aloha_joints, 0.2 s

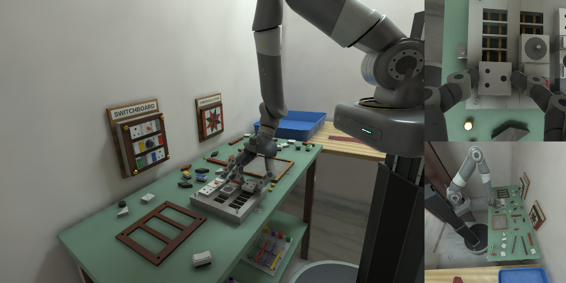R joints 16 44 -19 139 91 51 -109, 423 -84 886, 37 36 -86, 77 -64 7, 39, tips 0 -33 176, 30 96 176, 0 30 177, -30 96 176. Torso joints 870. Base. Camera 532 602 1291, 2 -94 -33, -100 0 -8
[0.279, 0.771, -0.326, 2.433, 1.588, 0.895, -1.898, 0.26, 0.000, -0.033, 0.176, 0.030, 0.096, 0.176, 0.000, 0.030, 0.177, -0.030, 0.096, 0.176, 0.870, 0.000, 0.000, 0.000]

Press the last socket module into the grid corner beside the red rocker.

[0.286, 0.783, -0.321, 2.415, 1.550, 0.897, -1.866, 0.16, 0.000, -0.020, 0.172, 0.030, 0.096, 0.176, 0.000, 0.010, 0.171, -0.030, 0.094, 0.176, 0.870, 0.000, 0.000, 0.000]
